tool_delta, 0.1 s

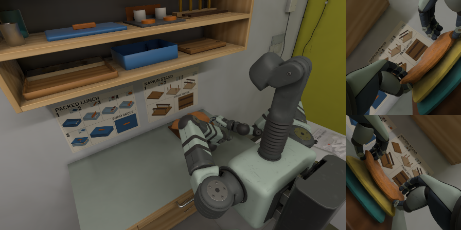R 209 717 950, -47 71 52, -51 -70 50, 27, tips 12 20 105, 18 59 105, 3 59 105, -11 59 102. L 86 721 890, -29 71 64, 27 70 -66, 21, tips 13 -26 103, 17 -59 105, 3 -59 105, -10 -58 102. Base. Camera 800, -3 55 83, 100 6 0

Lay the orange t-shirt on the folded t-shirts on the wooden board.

R501494494500500500501t500500500r500500500 L501503495500500500479t502486496i500508498m500505498r500503500 B500500500
